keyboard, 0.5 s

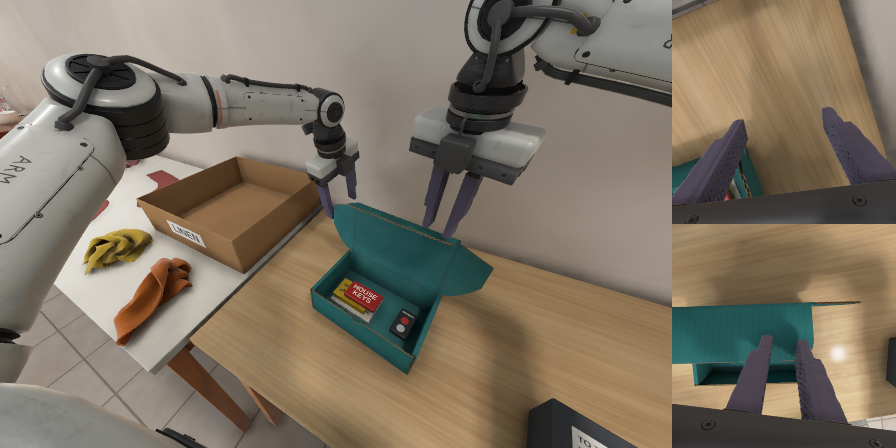R 172 227 294, 8 99 13, 68 4 -73, 25. L 15 338 527, 15 97 20, 67 -25 70, 80. Base. Camera 510, 0 61 79, 100 0 0

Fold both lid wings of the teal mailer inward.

R> d65 f4 s3 i4 e19 j2 z58
